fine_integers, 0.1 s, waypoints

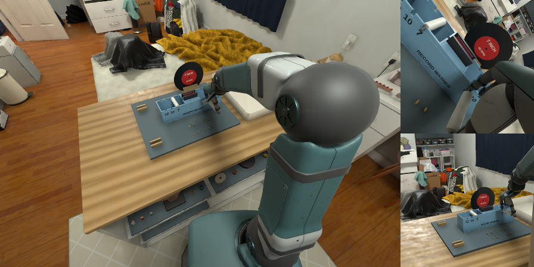R 590 92 119, 9 -18 -98, 91 41 0, 62, tips 15 -5 125, 15 99 126, 6 44 66. Base. Camera 15 170 628, 62 -3 -78, -4 -100 0
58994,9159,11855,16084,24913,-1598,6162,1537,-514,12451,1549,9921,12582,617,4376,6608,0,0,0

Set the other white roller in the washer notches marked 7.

67068,10833,12855,16194,25159,-1353,4782,1529,67,12546,1549,9493,12690,614,4378,6597,-2,0,2
